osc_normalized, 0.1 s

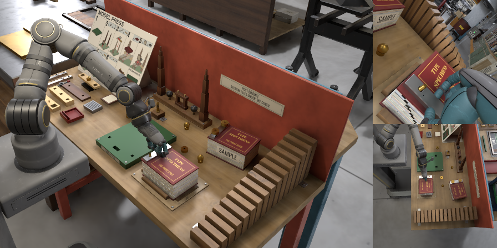R 343 -241 955, 2 -2 -100, 0 -100 2, 10, tips 14 24 90, 15 54 91, 5 38 53. Base. Camera -235 -948 1765, 56 57 -60, 72 -69 3

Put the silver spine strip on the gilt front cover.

[0.000, 0.000, 0.000, 0.000, 0.000, 0.000, 0.72, 0.000, -0.013, 0.003, -0.003, 0.025, 0.006, 0.000, 0.000, 0.000, 0.000, 0.000, 0.000]
